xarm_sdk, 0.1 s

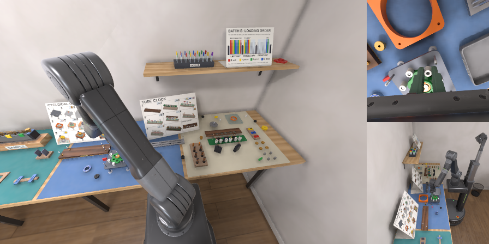R 423 293 93, 0 0 -100, -36 -93 0, 13. Base. Head -9 41. Camera -86 -11 723, 74 -11 -66, -15 -99 0
arm.set_servo_cartesian([423.1, 293.5, 92.6, 180.0, 0.0, -21.0])
arm.set_gripper_position(104)
base.move(0.0, 0.0, 0.0)
head.move(-8.5, 41.4)

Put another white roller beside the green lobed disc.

arm.set_servo_cartesian([422.6, 293.6, 88.9, 179.9, 0.1, -21.0])
arm.set_gripper_position(1)
